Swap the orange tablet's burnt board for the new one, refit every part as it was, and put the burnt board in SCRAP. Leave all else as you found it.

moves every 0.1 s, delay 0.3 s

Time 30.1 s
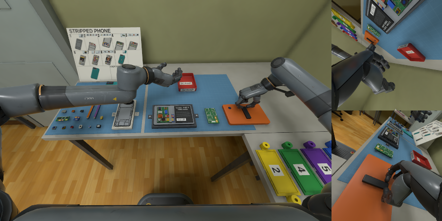C552 R599627360505599490401506513007t517529609i525560610m506545564r486543557e613568278 L502584377536501593422445531044t517483623i526423625m506423624r485422621e393552294 E500552

L475516510481485502500e503497503
L474519504479486502500e502498502
L472520499477486501500e500498500
L470521495476486500500e498496498
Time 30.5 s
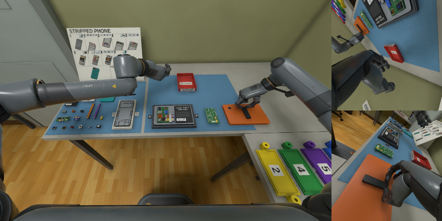C552 R599627360505599490401506513007t517529609i525560610m506545564r486543557e613568278 L486590389505527596414452518044t517483623i526423625m506423624r485422621e393551295 E500552

L471520491475487499500e498496498
L473517487475487498500
L476515483475488497500
L482510480477491496500
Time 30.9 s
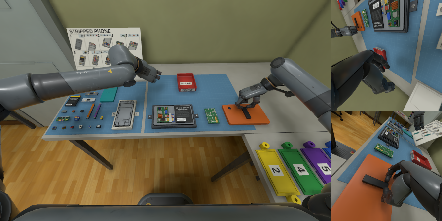C552 R599627360505599490401506513007t517529609i525560610m506545564r486543557e613569278 L474599388488554583412456516044t517483623i526423625m506423624r485422621e393550295 E500552

L487507478478493496500
L491504477478494496500
L494501477480495495500
L496498478482497495500
